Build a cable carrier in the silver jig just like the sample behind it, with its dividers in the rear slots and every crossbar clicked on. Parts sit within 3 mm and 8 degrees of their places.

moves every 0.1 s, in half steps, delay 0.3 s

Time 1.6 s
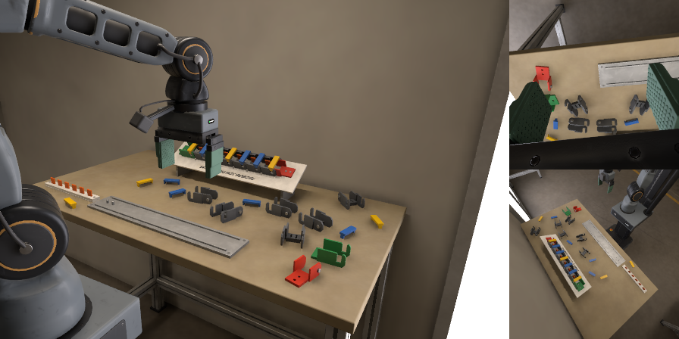C519 R469557410500600500410500544094e400491363

hold
R500494500
R500480500e500482500
R500464500e500464500
R500452500e500454500
R500450500e500456500
R500454500e500458500
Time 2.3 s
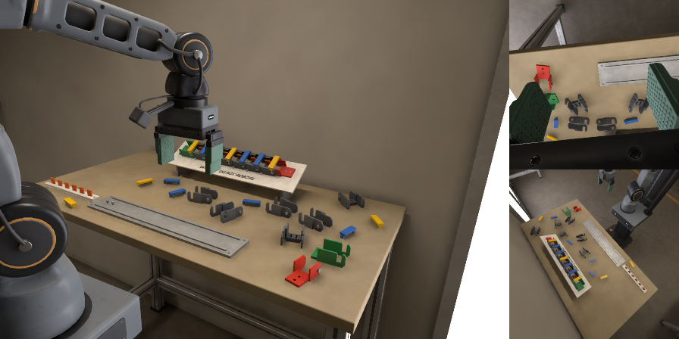C519 R469555410500600500410500544094e400490363

R500466500e501458502
R500484500e503470501
hold
hold
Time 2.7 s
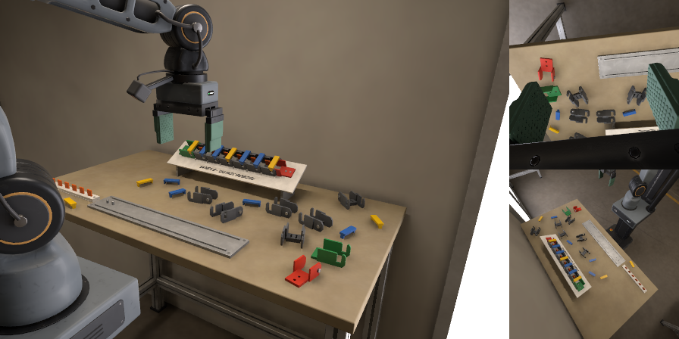C519 R469544410500600500410500544094e400481363

hold
hold
hold
B507500507
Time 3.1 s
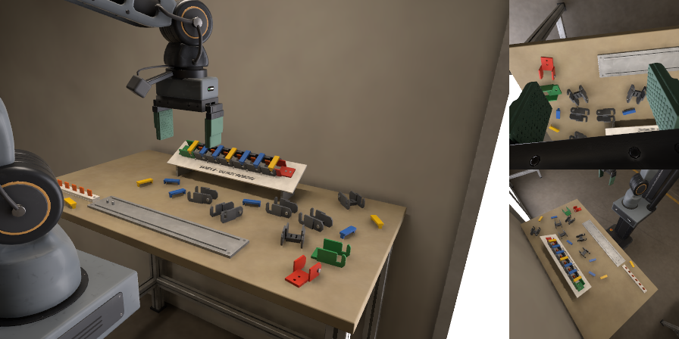C519 R469543410500600500410500544094e400477363

B520500519
B535501534
B547502547
R500500504 B555503555
B560503558
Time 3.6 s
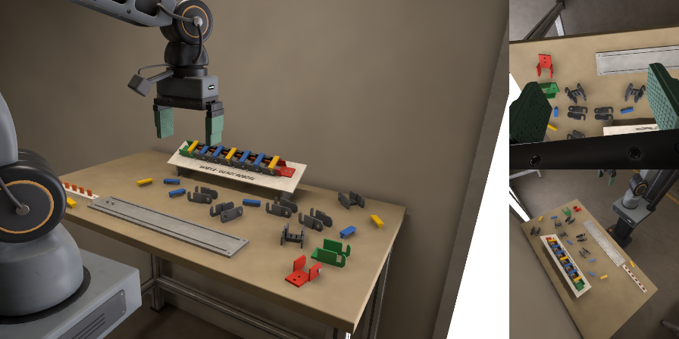C519 R469543411500600500410500543094e401477366

B559503555
B554503551
B545502543
B531501528
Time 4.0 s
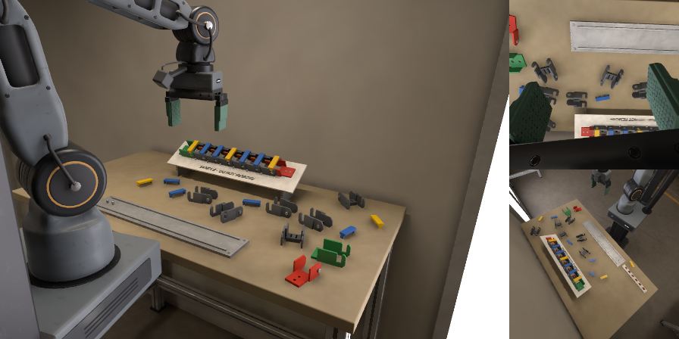C519 R468543444500600500404500528094e408477386

R500498496 B516500513
R502498495
hold
hold
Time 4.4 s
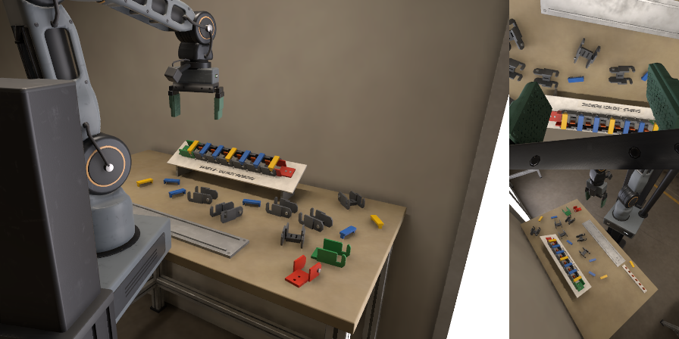C519 R464543469500600500401500516094e412477403

hold
R521514493500494500481
R546532485500488500500
R573552478500478500500
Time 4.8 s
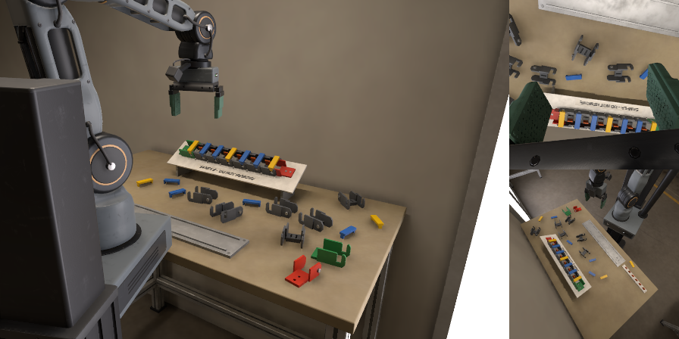C519 R464543470500600500401500515094e412477404

R592564472500470500500
R603570468500462500500
R605572467499454498500
R605574467499450498500
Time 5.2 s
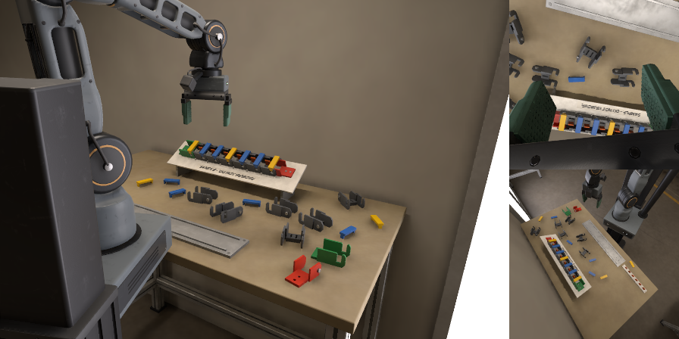C519 R472549467500600500400500507080e415476409

R605572467499448498500
R607574466501446497500
R608574468501444497500
R605572467499446498500
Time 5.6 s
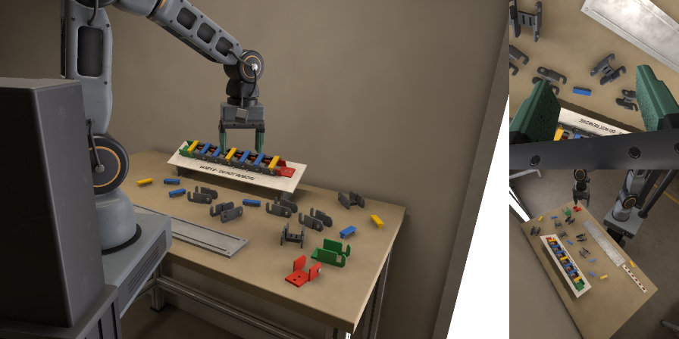C519 R494564460499600500403499476075e429476421

R607572466499446498500
R608574468501448497500
R606574469501452497500
R600570469499460498500
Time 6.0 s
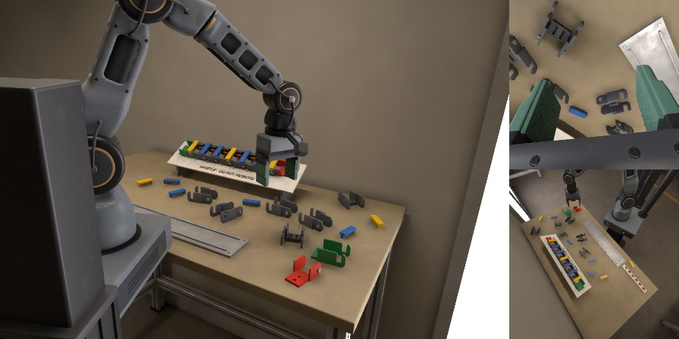C519 R513578454499600500417499444075e450482428

R590566471499466498500
R571560479499474498500
R550552485501484497500
R527540493501492497500
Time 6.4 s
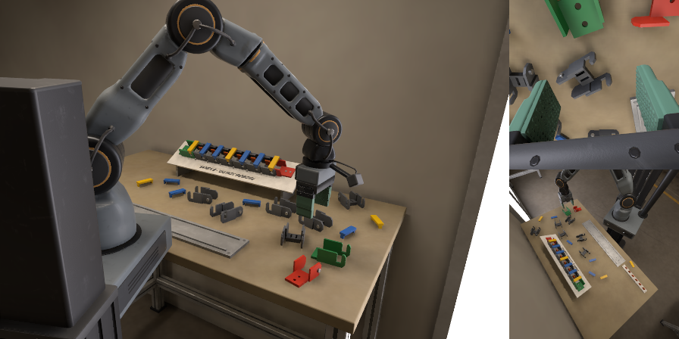C519 R537595446499600500444499417075e471495429

R510530498
R503516501499498498500
hold
hold
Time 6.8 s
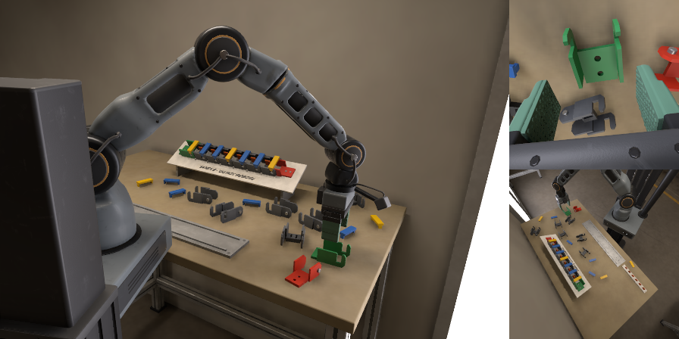C519 R548605442499600500455500411075e482506429

hold
R500514494500502500500
R502530488500504500500
R501542491
R501542497
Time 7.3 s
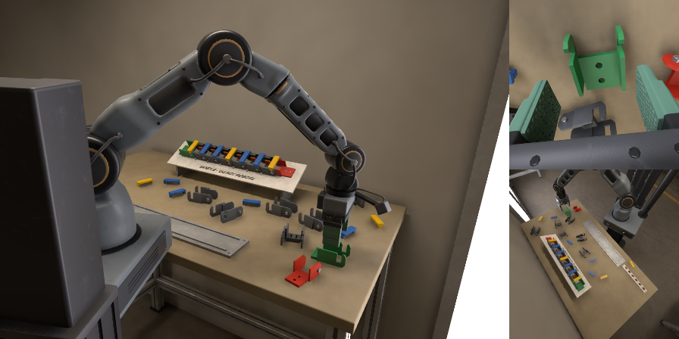C519 R549608442500600500456500410075e482507429

R500534500
R500524500500500500460
R500512500500500500460
R500504500499500498460
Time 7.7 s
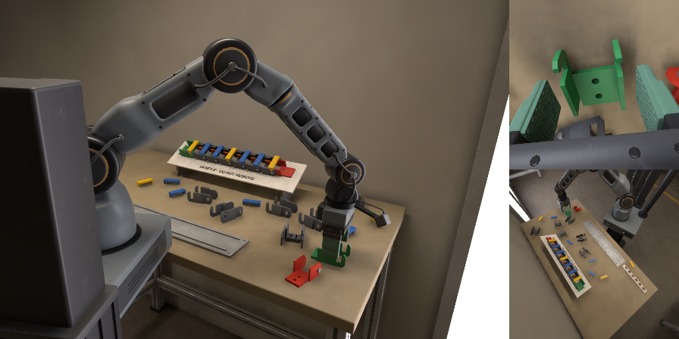C519 R549615441500600500455500411075e485510429

hold
R500500500500500500460
R500500500500500500460
R500500500500500500490
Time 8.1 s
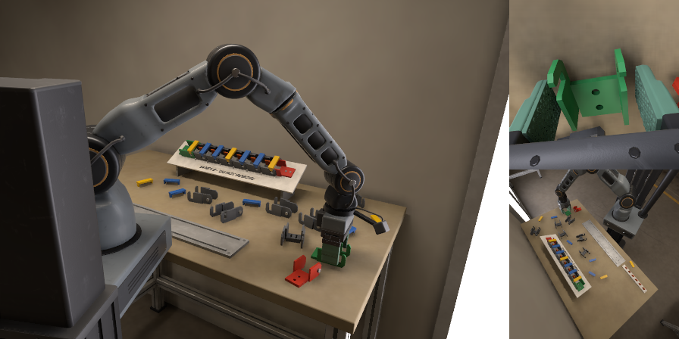C519 R549619441500600500455500411069e486512429

R498500501500500500490
R498494501500500500490
R497470503
R489442509
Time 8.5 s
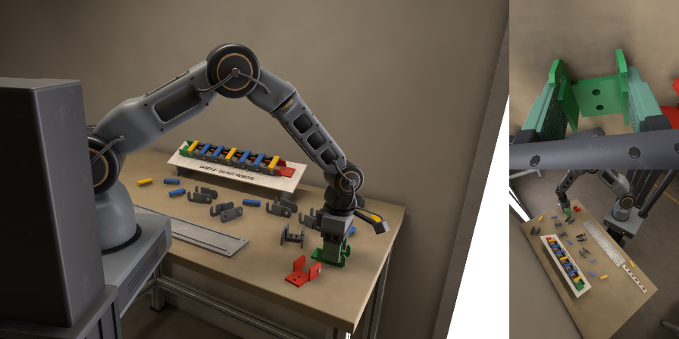C519 R549619441501600500455500411055e486512429

R455430527
R421436548
R394458564
R381484569501502502500
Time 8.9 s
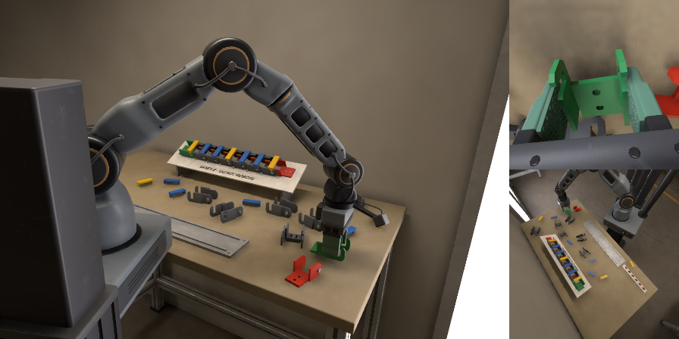C519 R548613442501600500455500411055e484508429

R377498569
R375498570
R372498567
R369498566501502502500
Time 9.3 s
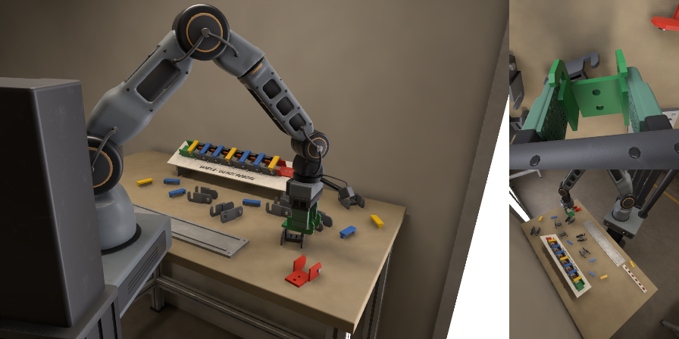C519 R528604453501600500454500411055e470495434

R368498562
R367498560501502502500
R367498556
R366498554501502502500
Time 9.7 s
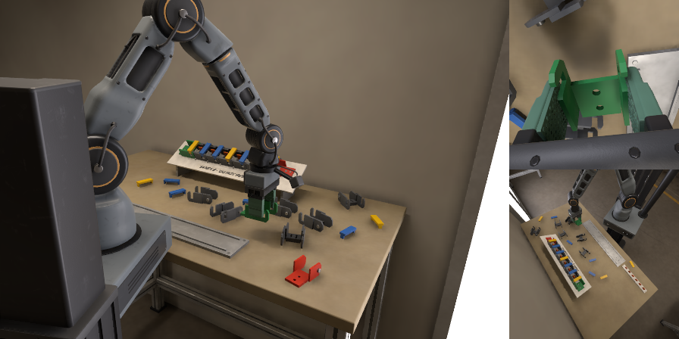C519 R505604466501600500454500411055e456488439

R366498552
R365498550
R364498548501502502500
R361498547
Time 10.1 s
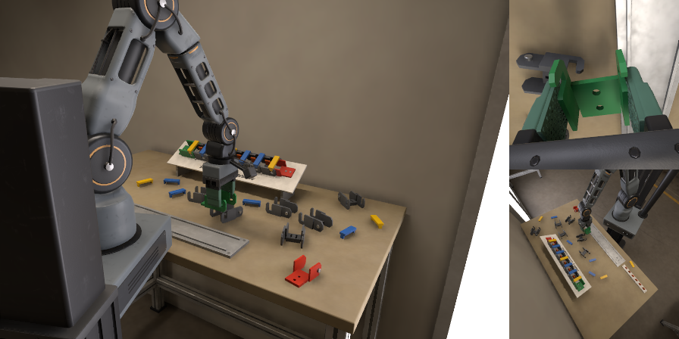C519 R474603479501600500452500412055e442483442

R363498545
R361498541
R360498539501502502500
R362498538
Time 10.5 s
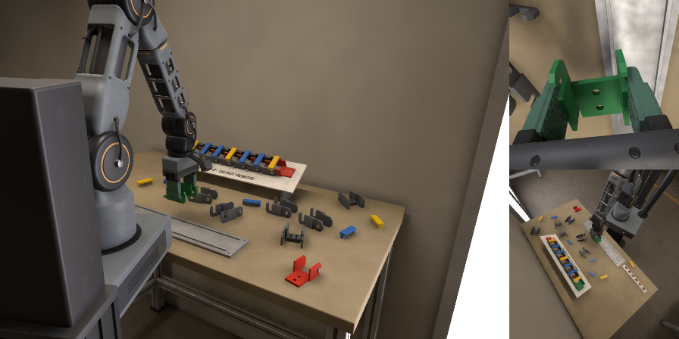C519 R446602489501600500451500413055e431482445

R363498536
R374502531
R393510525499502503500
R417518520
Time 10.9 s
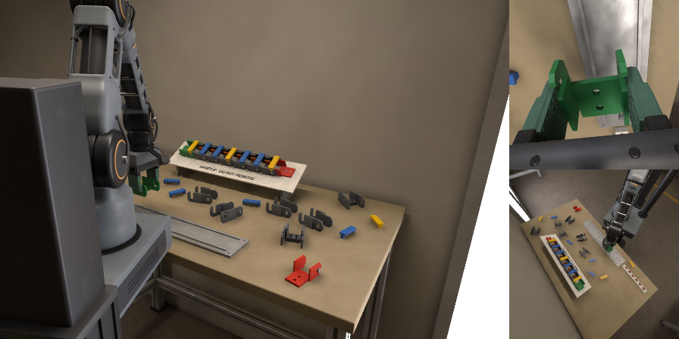C519 R418602498501600500451501413055e419483448

R453524511
R484526504
R498518501
hold
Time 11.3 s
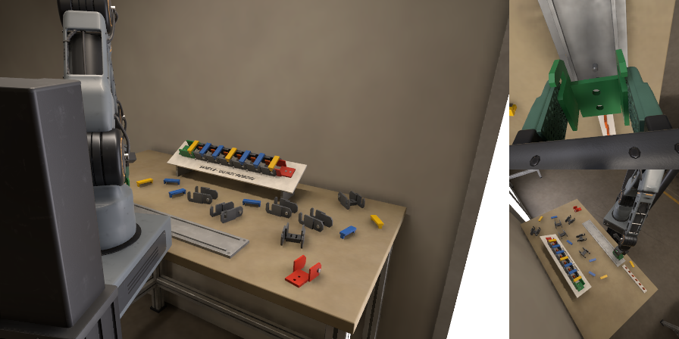C519 R396604503501600500450500413055e410486454

R500500500
hold
hold
hold
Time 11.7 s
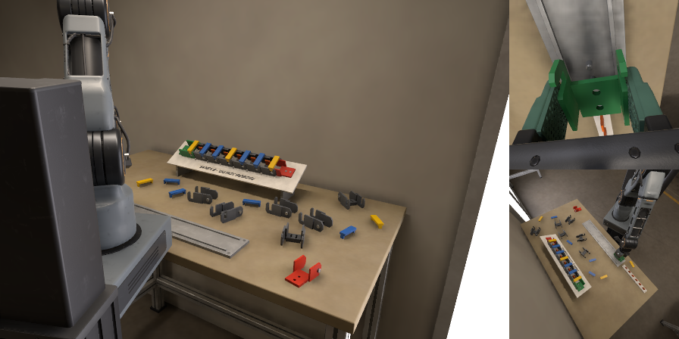C519 R393607504500600500450500413055e408488456

hold
R503504501
R505508502
R507510501
R507508501
R507508501
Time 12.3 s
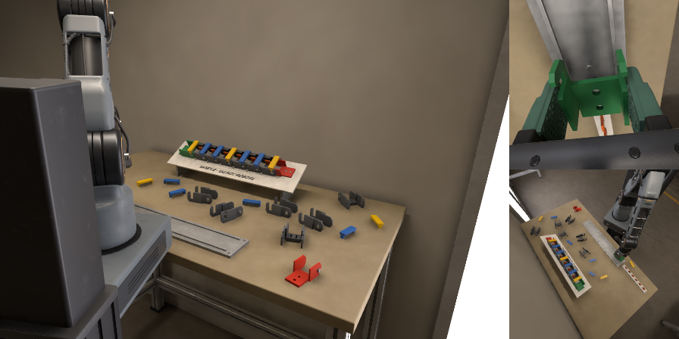C519 R394607504500600500450500413055e408488457

R507510501
R507510501
R504510500
R502510499
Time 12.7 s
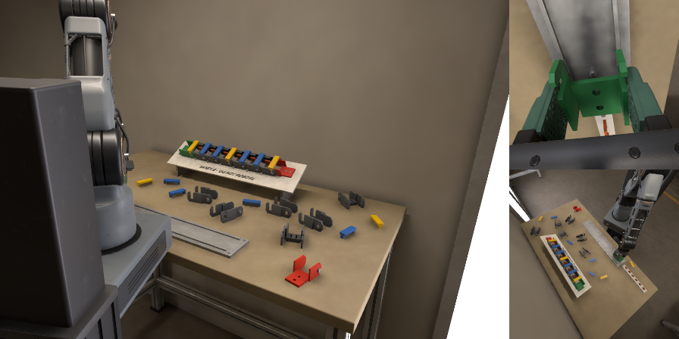C519 R395609504500600500450500414055e408489458

R500512500
R500512500
R500510500
R500510500
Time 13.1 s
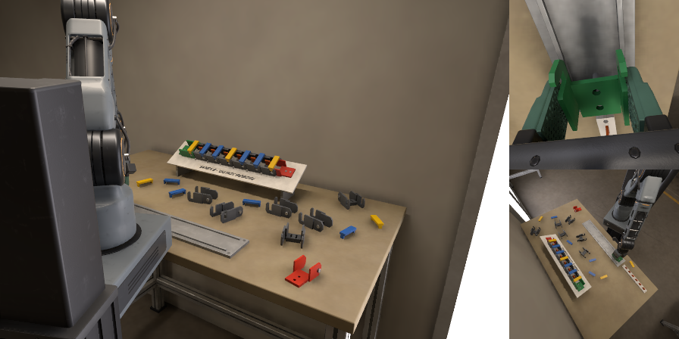C519 R396612504500600500450500413055e408490460

R500510500
R500512500
R498514501
R499512503
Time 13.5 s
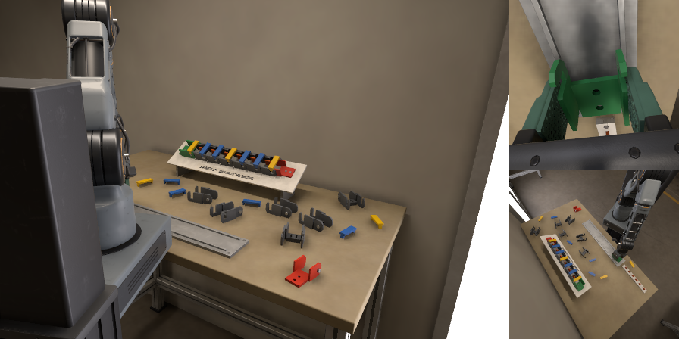C519 R396614504500600500450500413055e408492461

R498510501
hold
R498504501
hold
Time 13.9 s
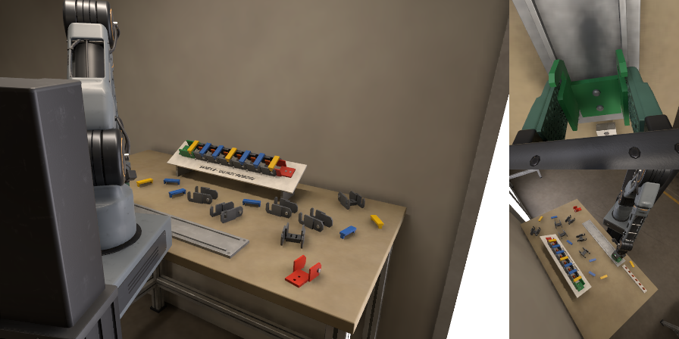C519 R396616504500600500450500414055e407493463

hold
R500500500
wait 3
R500500500500500500510
hold
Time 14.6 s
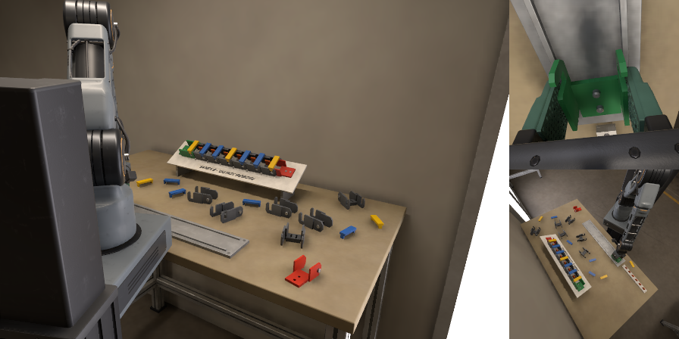C519 R396617504500600500450500413055e407493463

hold
hold
hold
hold
R500494500
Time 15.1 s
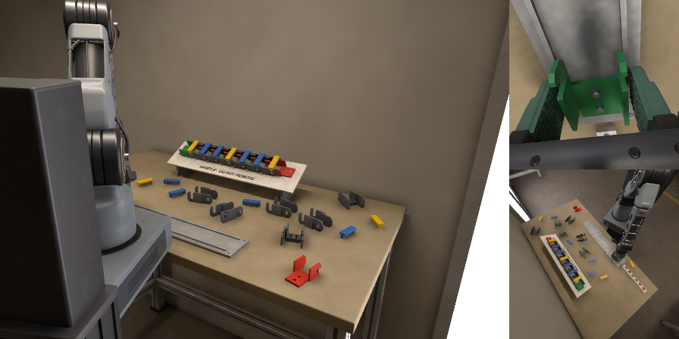C519 R396617504500600500450500413064e407493463

R498472501
R508454503498508501510
R532454510497534499500
R555466518497558497500
R563482521497570497500
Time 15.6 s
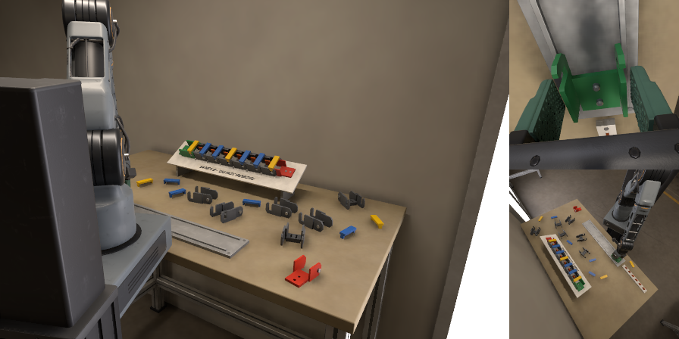C519 R396613504500600500450500414065e408492462

R560492518497574497500
R556496515496576495500
R553498517494576496500
R550498516495576498500
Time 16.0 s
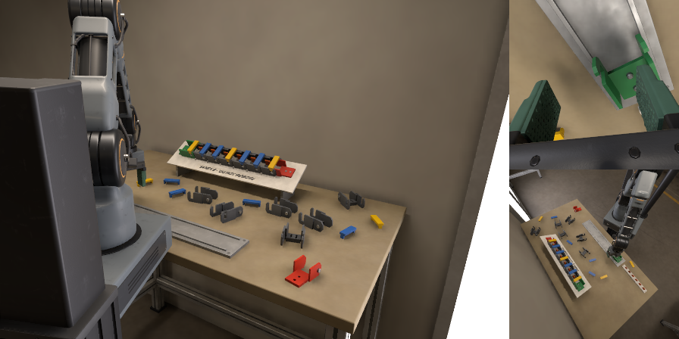C519 R407607508501600497419499442075e413489459

R547500515496574500500
R547498513496574500500
R545498514494576500500
R545498514494576500500
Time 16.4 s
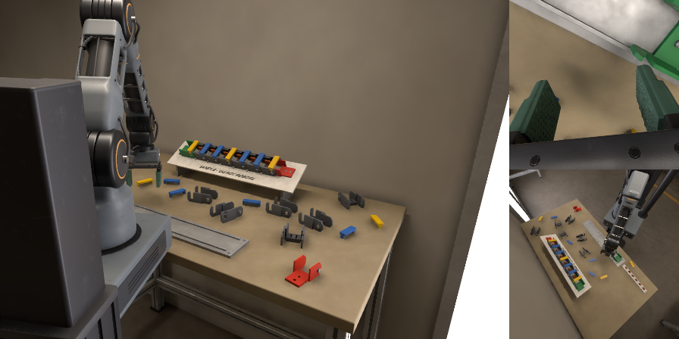C519 R418606511500600493400499494075e419490461

R543500515494576502500
R544498516496574502500
R544498516496574502500
R546498516497574503500
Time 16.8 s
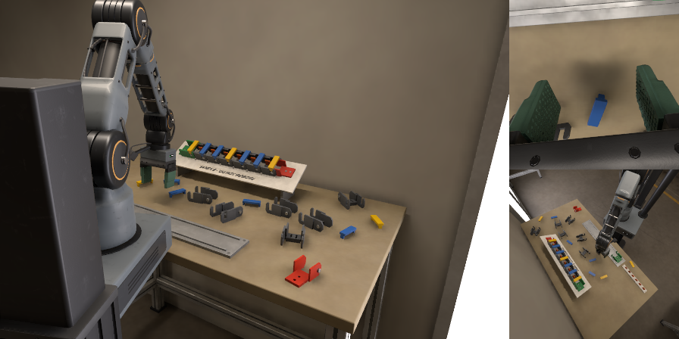C519 R427606514495599490412500547075e424492463

R546498517498576505500
R549498519498576505500
R552500520498574505500
R556502520500574504500
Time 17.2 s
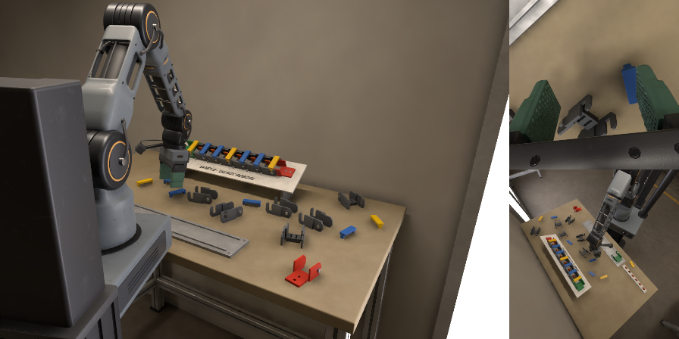C519 R437606517487599493449500586075e430493465

R561504522500572504500
R561510522500566504500
R552518520502552504500
R529522512503528501500
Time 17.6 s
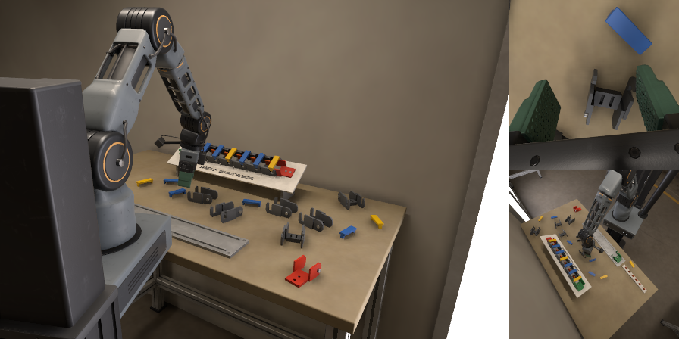C519 R448606521481598500502500600075e437495466

R510522502500510500500
R500512500
hold
hold
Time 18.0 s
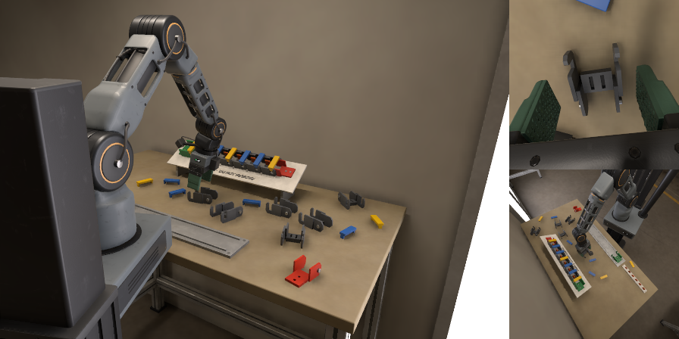C519 R457610524480598507533500595075e443499467

hold
R500516500502502499500
R502532499
R502538499
R501532502500500500460
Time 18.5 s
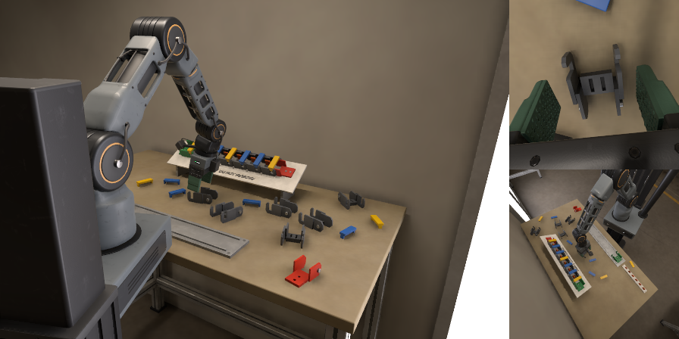C519 R457611524480598506533500594075e443500468

R500518500500500500460
R499506498500500500460
R500500500500500500460
R500500500500500500460
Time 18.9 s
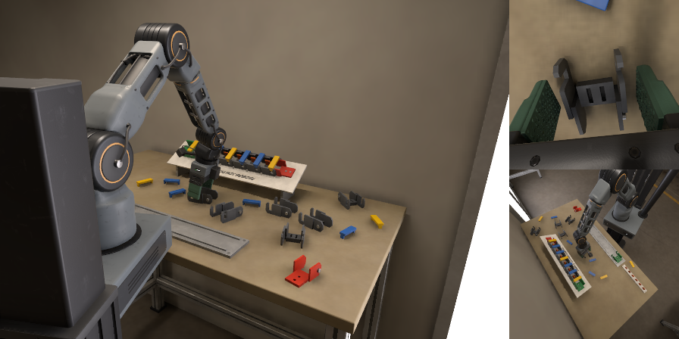C519 R457617524480598507534500594075e445503471

R500500500499500498490
R499496498500498500490
R489480494500484500490
R477462486500466500500
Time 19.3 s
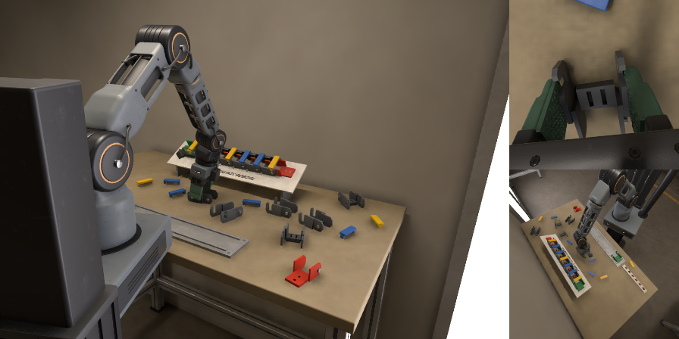C519 R457618524480598507534500594056e445504472

R461460479502446499500
R452470473502430499500
R451480471500422500500
R453486472501422502500
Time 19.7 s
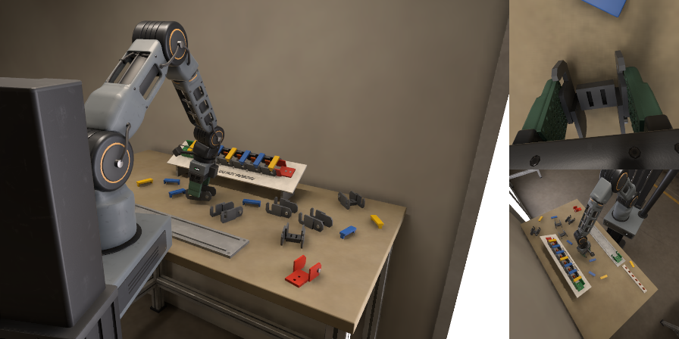C519 R455615523480598506526500597055e443501469

R457490475501422502500
R460490476503420501500
R461490475501422502500
R464490476501424502500
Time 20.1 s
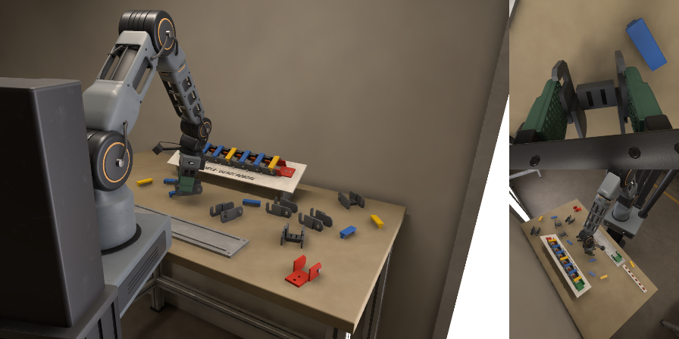C519 R445609517480598495470498595055e437496467

R465490478501422502500
R462490477501422502500
R463490479501422502500
R465490478501422502500
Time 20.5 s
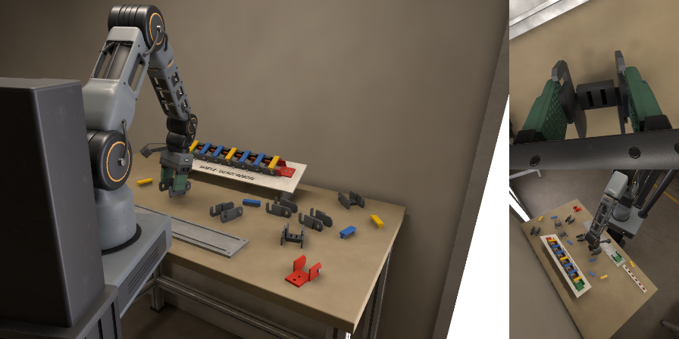C519 R436607512484598486423497563055e432494465

R465490478499422503500
R463490479499422503500
R460490478498422501500
R460490476498422501500
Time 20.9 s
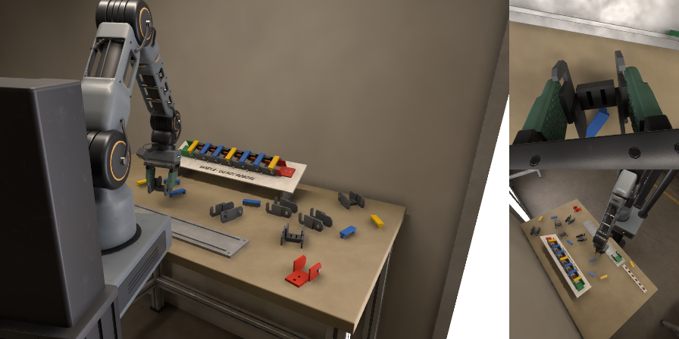C519 R429605508493598480401495511055e426491463

R457490475499424503500
R452492474499424503500
R450498473499428503500
R451506475498440501500
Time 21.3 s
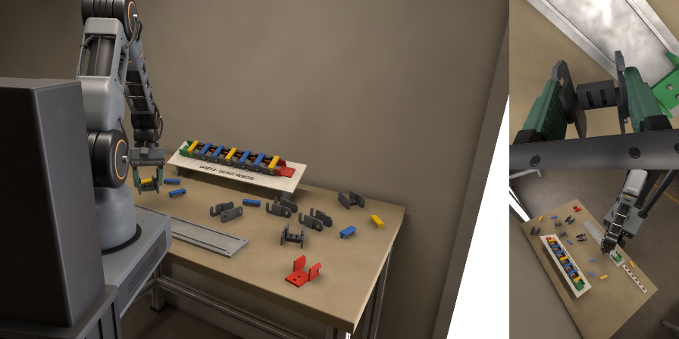C519 R421603503503598478408494461055e420489460

R470516485498464501500
R489522494500486500500
R500516500
R500506500
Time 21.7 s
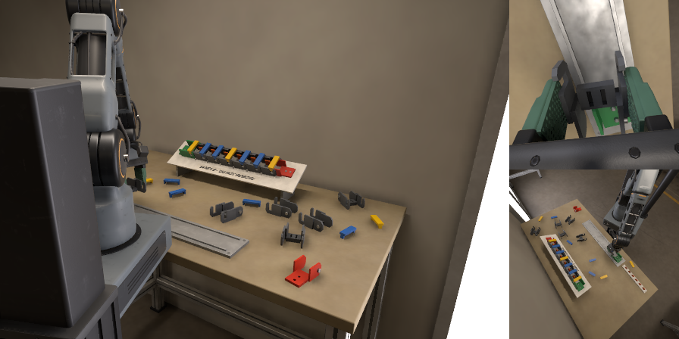C519 R410603497513597482445492417055e413487455

hold
hold
hold
R500502500
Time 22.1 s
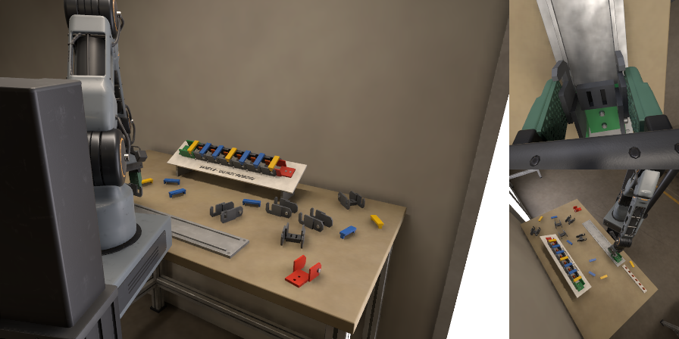C519 R409606497514597483450492414055e412488457

R500506500499500503500
R502508499
R503508503
R503506503
R502506504
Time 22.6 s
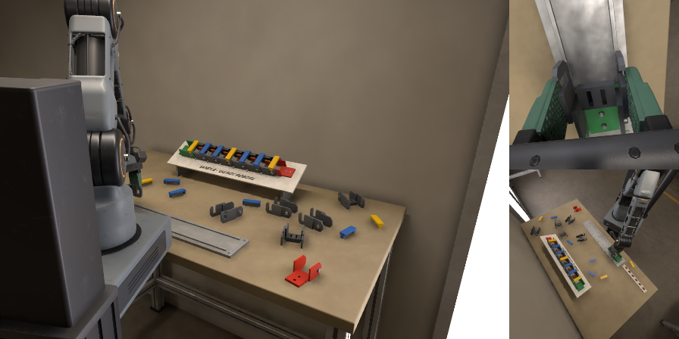C519 R409606497514597483450492414055e412488458

R500506500504500498500
R499508498507500495500
R499508498508500494500
R499510498508500494500
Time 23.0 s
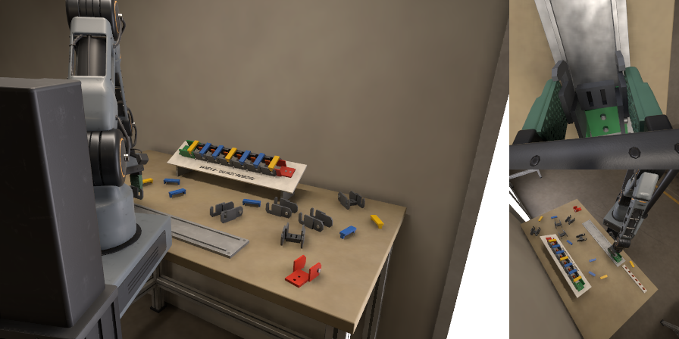C519 R409608497513598482450491414055e412489459

R499510498
R499512498504500498500
R500512500
R500512500
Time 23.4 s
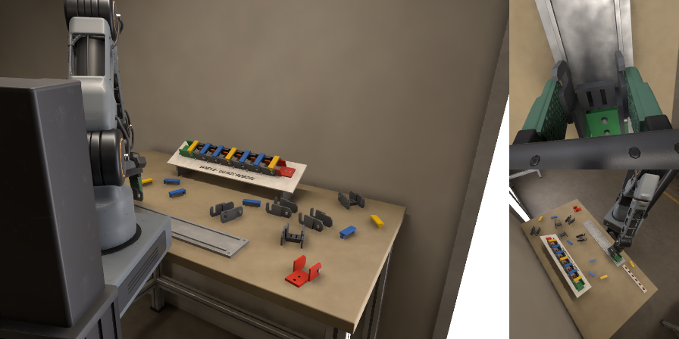C519 R409610497517598487450498414055e411489459

R500510500
R500510500
R500512500
R500512500
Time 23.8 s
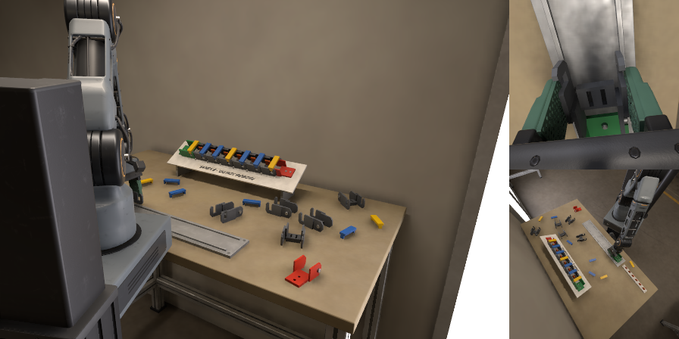C519 R409613497517598489450499414055e410490460

R500512500
R500508500
R502504499
hold
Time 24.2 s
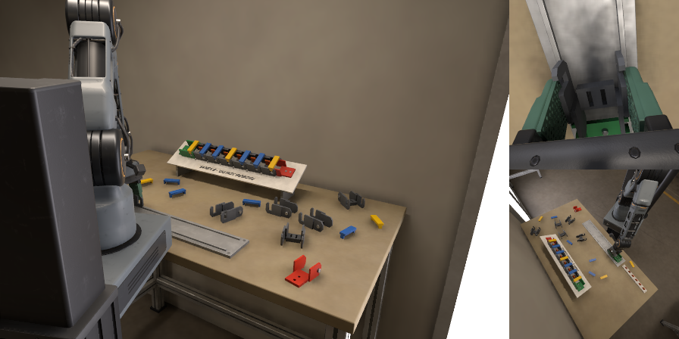C519 R409615496517598489450499414055e410492462

hold
hold
R500502500500500500510
hold
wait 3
